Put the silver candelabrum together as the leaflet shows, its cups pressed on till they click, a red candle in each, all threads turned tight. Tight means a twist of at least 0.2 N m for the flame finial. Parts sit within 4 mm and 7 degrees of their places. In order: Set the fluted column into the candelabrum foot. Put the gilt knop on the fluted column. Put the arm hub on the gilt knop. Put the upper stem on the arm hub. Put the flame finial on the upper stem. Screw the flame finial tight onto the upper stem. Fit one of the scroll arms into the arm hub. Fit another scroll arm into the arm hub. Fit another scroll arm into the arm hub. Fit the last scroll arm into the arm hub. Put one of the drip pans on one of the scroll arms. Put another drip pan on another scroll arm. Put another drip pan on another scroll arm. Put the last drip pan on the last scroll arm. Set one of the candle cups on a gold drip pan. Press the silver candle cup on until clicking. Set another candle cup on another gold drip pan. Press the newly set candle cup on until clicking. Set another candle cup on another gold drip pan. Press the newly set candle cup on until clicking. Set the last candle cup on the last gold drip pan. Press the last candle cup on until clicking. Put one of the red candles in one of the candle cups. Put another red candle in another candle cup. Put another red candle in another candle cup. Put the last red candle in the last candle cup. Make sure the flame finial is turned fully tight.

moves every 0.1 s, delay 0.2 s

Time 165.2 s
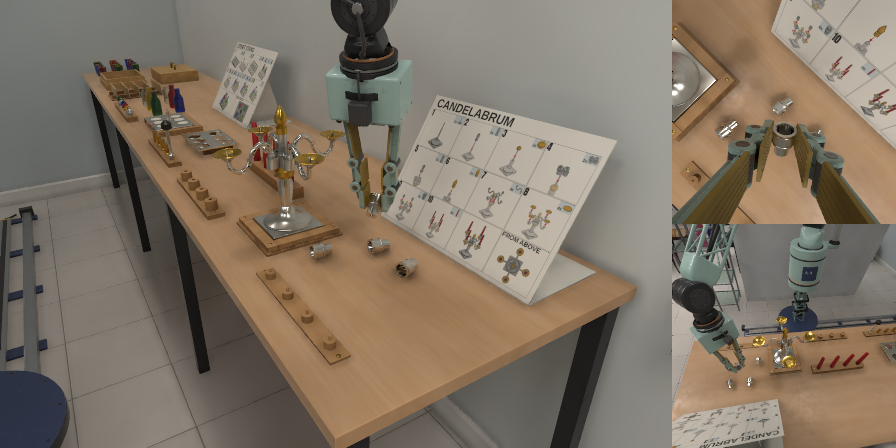C527 R518587459508597523593501464029e416437450

R492468546533481497500
R488468547535480499500
R483468549534480502500
R478471549532482505500
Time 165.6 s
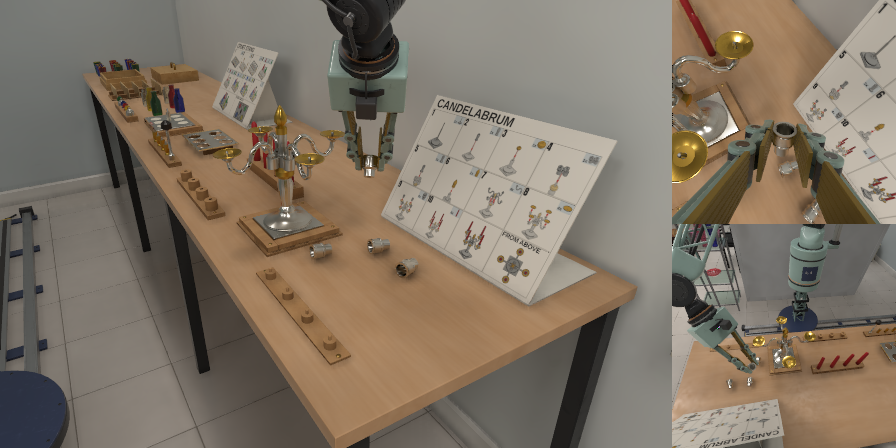C527 R516575477504581559599502490029e416440443

R473477547527485505500
R472485542523488505500
R476497531516492505500
R485509517510495504500
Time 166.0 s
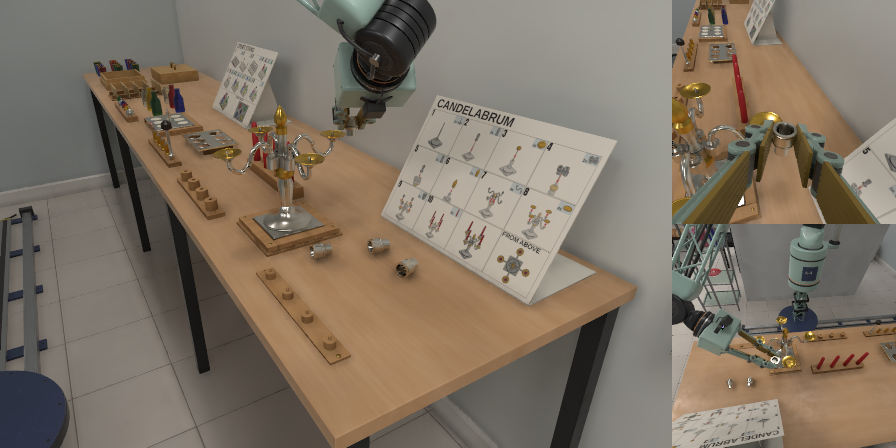C527 R509563496486556582599504515029e422455443

R492508507506497502500
hold
hold
hold
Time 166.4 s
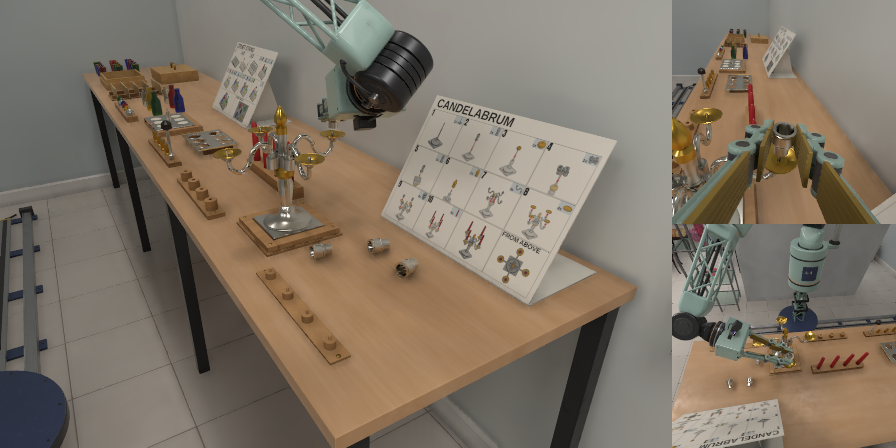C527 R500563508474538589596504526029e425465445

R500504500
R500507499
R500507499
R499506500
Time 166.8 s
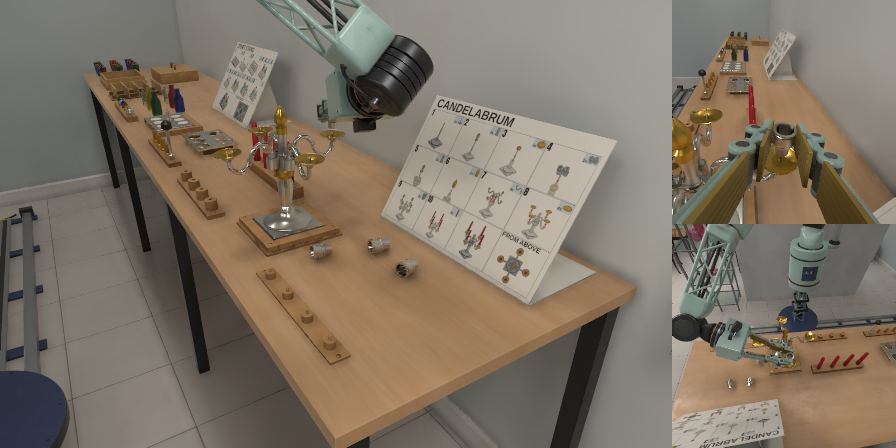C527 R500563508474537589596504526029e425465445

R499506500
R500507500
hold
hold
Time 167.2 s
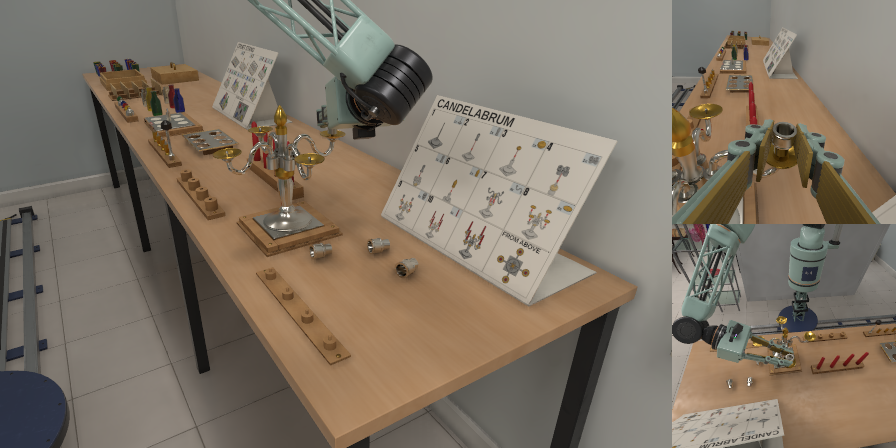C527 R500566508474537589596504526029e426468445

R500500500
hold
R500500500500500500510
R500500500500500500508
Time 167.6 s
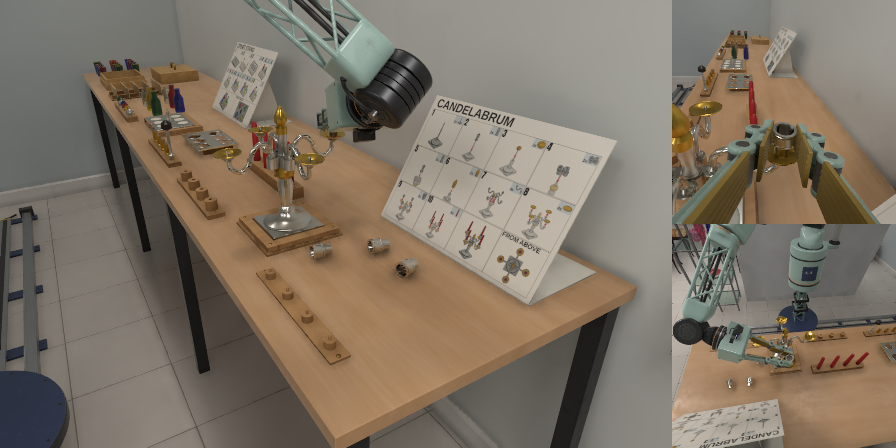C527 R500567508474537589596504526029e426468445

hold
hold
R500498500
R500491500
